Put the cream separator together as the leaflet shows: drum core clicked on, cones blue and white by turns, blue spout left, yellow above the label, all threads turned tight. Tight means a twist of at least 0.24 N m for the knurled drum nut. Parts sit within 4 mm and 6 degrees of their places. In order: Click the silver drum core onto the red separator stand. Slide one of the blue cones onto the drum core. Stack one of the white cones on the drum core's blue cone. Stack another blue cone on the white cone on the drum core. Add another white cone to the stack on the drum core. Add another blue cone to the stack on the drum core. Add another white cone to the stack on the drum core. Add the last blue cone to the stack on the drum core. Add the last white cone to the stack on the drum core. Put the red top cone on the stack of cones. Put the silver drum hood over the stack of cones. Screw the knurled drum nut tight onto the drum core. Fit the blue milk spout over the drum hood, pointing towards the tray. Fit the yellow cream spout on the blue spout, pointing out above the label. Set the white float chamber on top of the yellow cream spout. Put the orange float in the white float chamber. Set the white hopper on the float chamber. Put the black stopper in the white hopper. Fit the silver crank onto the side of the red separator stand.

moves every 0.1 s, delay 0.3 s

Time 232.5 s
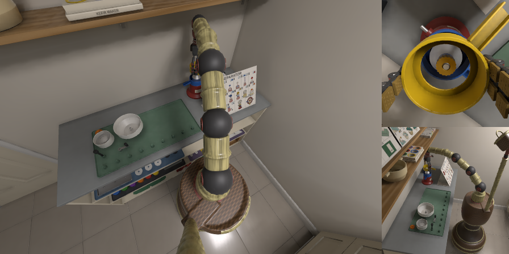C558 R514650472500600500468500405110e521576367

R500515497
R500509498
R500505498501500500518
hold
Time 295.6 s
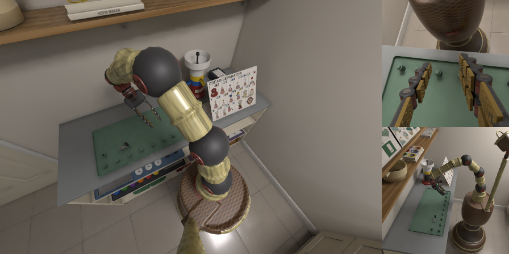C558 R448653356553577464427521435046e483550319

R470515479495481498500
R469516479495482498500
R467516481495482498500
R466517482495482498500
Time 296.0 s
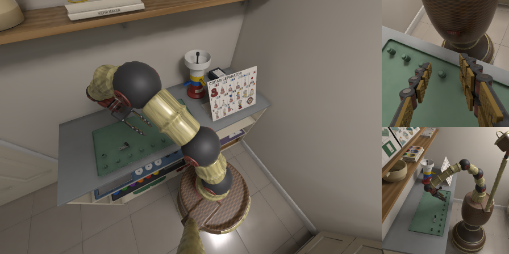C558 R436659347564573475448518417046e471556316

R465517483496481498500
R463517485496481498500
R461517486496482498500
R460517487495482498500
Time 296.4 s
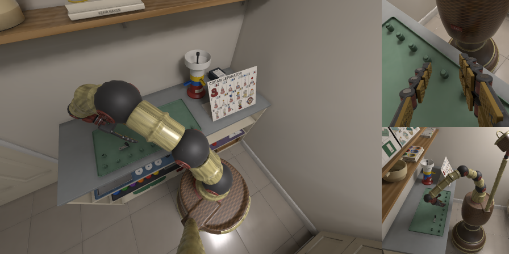C558 R421667339572568489473513405046e457565311

R460518490496481498500
R459517492496481498500
R458518494496481498500
R458517497497481498500
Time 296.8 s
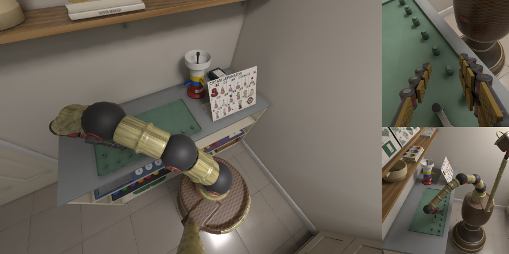C558 R404674334575565504500507400046e443578305

R463516500498481499500
R469513501498482500500
R480508502499485501500
R491504502499489502500
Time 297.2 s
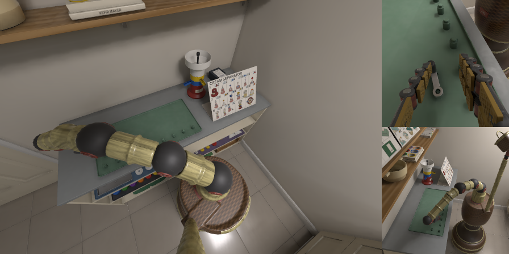C558 R386682332574563522527501404046e431594299

R499500502
R501498501500498501500
hold
hold
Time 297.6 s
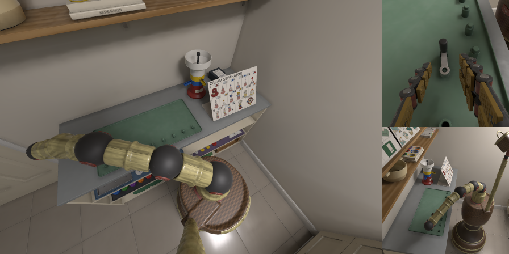C558 R379686333569564534545499411046e427600295

hold
R502498500
R503498501
R504499502
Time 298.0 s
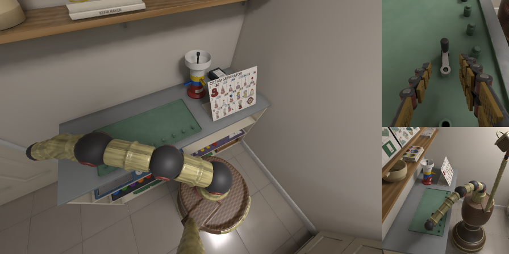C558 R378686333568564535545500411046e427600294

R504498501
R503498500
hold
hold
R505506502500500500497
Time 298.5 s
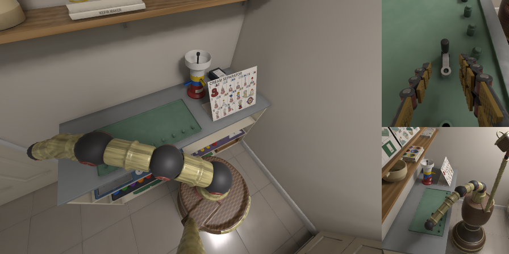C558 R379687333568564535545500411046e427599295

R508514503
R511522505
R511523505
R510520504
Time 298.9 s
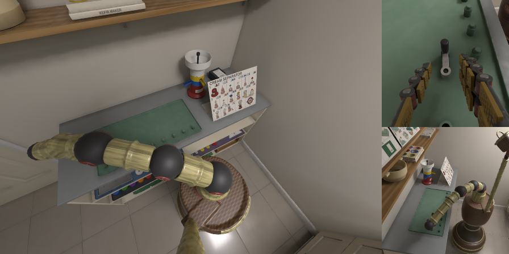C558 R379687333568564535545500411046e428599295

R507513503
R504505501
hold
hold
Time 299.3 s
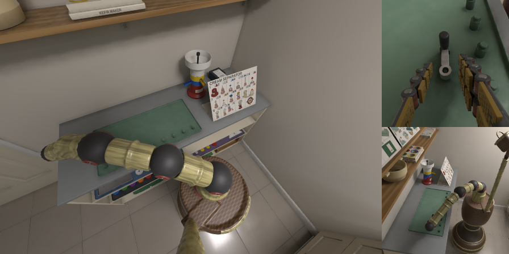C558 R383697335569564535545500411043e427602296

R502498500500500500460
R502498500500500500460
R501498500500500500460
R501498500
hold
R502498500500500501460
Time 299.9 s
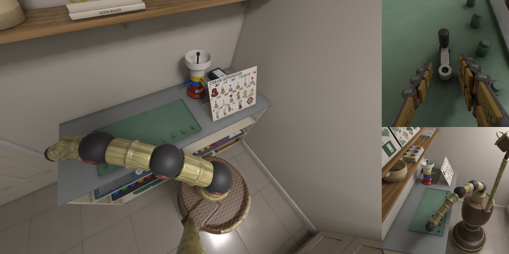C558 R384699336569564535545500411043e427602296

hold
hold
hold
hold
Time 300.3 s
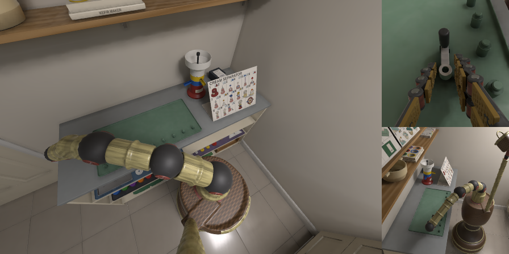C558 R384699336568564535545500411025e427602296

hold
hold
hold
hold
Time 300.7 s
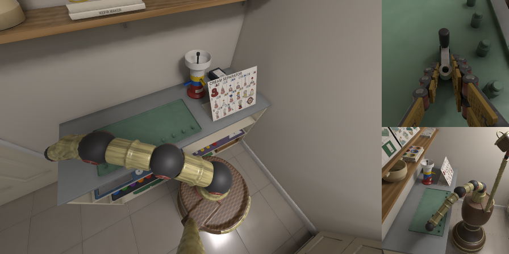C558 R384699336568565534545500411020e427602296

R501489500
R501481500
R502478500499500502500
R505480502498500504500
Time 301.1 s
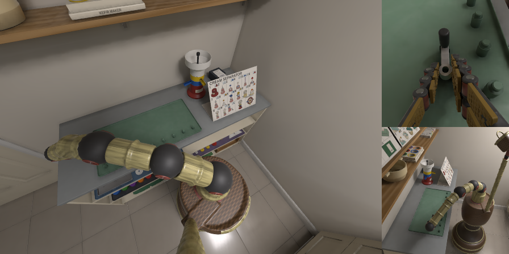C558 R384699336568565534545500411020e427602296

R512479508496500508500
R520477514494501512500
R529473522492501515500
R535470527491500515500
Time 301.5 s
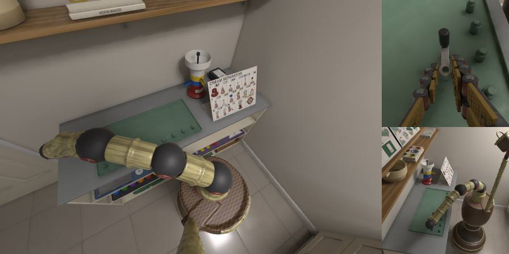C558 R384692336566567534545500411020e430595296

R538468529492500514500
R538469529493500513500
R538470529493500513500
R538470529493500512500
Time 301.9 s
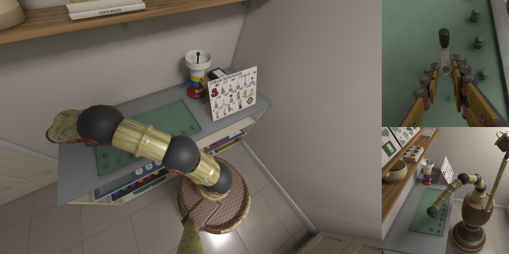C558 R395682344552581526545500411020e447572302

R539470529494500512500
R539471529494500511500
R539471529494500511500
R539472530494500511500
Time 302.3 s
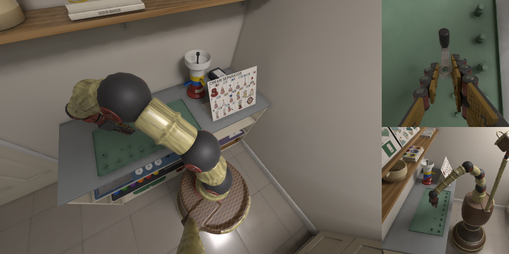C558 R410671356534592517545500411020e469554306

R540472530494500511500
R540471530494500511500
R539471530495500511500
R540472530495500511500
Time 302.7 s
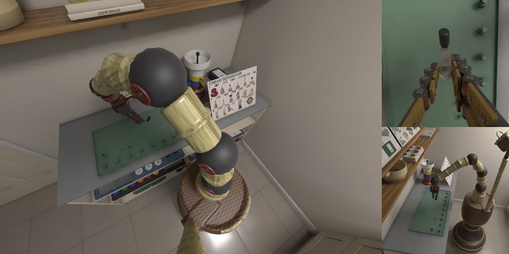C558 R425659368518598509546500411020e489544307

R540473530494500510500
R540473530494500510500
R539473530494500511500
R540473530494500511500
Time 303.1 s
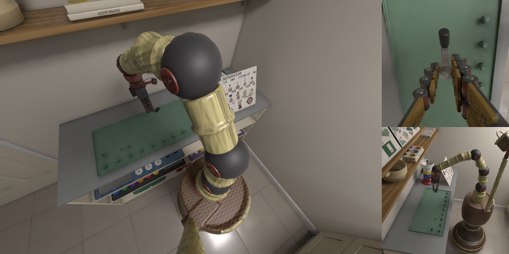C558 R441648381501600501546501411020e504538306

R540473530494500511500
R540473530494500511500
R540474530494501511500
R540475530494501512500
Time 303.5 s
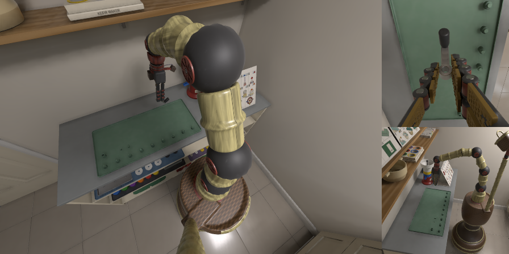C558 R457638393484598492546500411020e512537309

R540475529493500513500
R539475528493500514500
R537477527492500515500
R533480523492500514500
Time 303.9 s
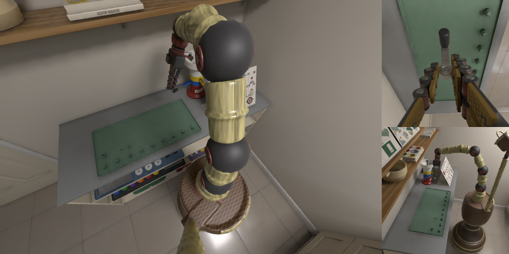C558 R474627406467593484545500411020e519538317

R523487515494500512500
R512492507496500508500
R503497500498500504500
R500498498
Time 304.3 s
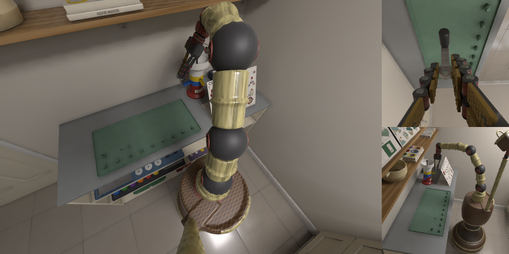C558 R490618417449582474545500411020e526544331

hold
hold
R500499499
hold
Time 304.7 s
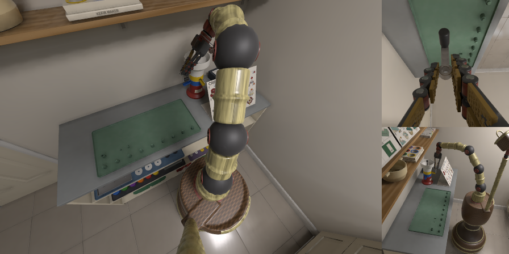C558 R493616419442577471545501411020e529547335

R498499498
R497499497
R497499497
hold
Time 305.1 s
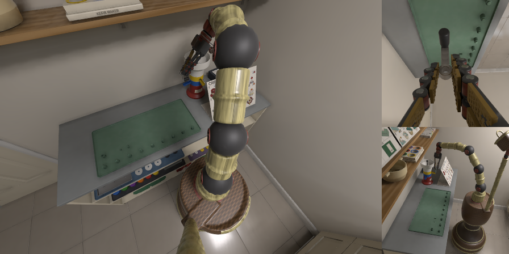C558 R493616419443577471545500411020e529547335

R500498498
hold
hold
B499497500
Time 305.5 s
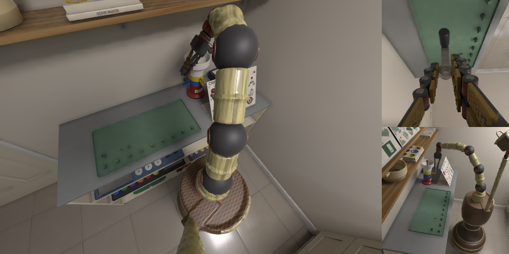C558 R492616419443577471545500411020e529546335

B498490500
B495481500
B493473500
B491466500
B490459500
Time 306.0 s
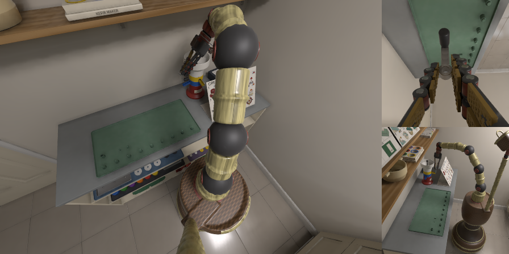C558 R493616419443577471545501411020e529546335

B489453500
B488449500
B486446500
B486444500
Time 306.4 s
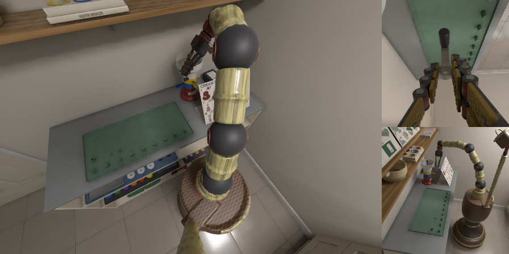C558 R492616419443577471545501411020e527546334

B486444500
B486445500
B487448500
B488452500
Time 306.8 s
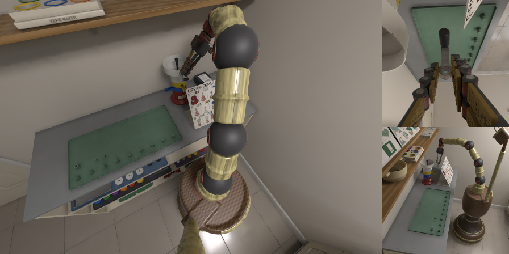C558 R492616419443577471545501411020e526547334

B489457500
B491463500
B493471500
B495479500
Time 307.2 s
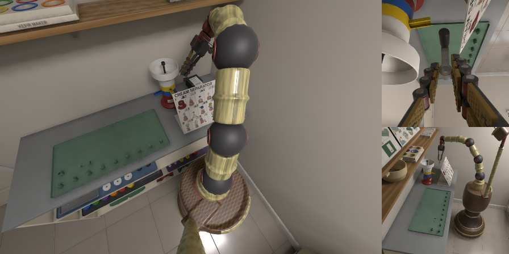C558 R492616419443577471545500411020e526546333

B497487500
hold
hold
hold
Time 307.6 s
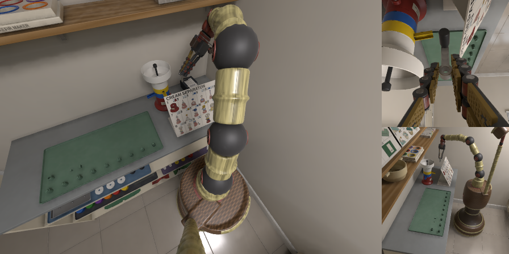C558 R491616418443577471545500411020e527546334

hold
hold
R499504505
R495512512
